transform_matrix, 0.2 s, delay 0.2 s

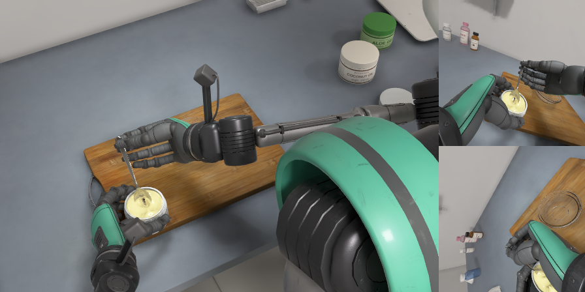R 497 311 886, 36 92 -18, 72 -39 -57, 0, tips 14 39 124, 20 52 125, 3 50 125, -13 47 121, -28 49 109. L 412 317 813, 43 -75 -50, -89 -43 -12, 65, tips 15 -5 124, 21 -85 125, 4 -86 126, -12 -83 122, -27 -82 109. Camera -143 425 1570, 61 -27 -75, -45 -89 -3
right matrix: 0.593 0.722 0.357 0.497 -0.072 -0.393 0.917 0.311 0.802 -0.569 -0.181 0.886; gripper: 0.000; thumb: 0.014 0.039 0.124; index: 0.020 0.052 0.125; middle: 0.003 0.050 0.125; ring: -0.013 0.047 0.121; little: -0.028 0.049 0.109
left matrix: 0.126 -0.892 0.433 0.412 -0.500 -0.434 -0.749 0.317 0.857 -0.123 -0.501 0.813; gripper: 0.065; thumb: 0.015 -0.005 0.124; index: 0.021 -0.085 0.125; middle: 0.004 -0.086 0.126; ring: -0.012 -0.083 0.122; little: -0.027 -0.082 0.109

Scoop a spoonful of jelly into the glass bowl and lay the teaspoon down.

right matrix: 0.755 0.578 0.309 0.502 -0.067 -0.401 0.914 0.311 0.652 -0.711 -0.264 0.861; thumb: 0.015 0.058 0.116; index: 0.020 0.040 0.120; middle: 0.004 0.046 0.123; ring: -0.012 0.045 0.120
left matrix: 0.126 -0.892 0.434 0.412 -0.500 -0.434 -0.749 0.317 0.857 -0.123 -0.501 0.813; gripper: 0.050; thumb: 0.015 -0.015 0.125; index: 0.021 -0.080 0.125; middle: 0.004 -0.085 0.125; ring: -0.012 -0.081 0.122
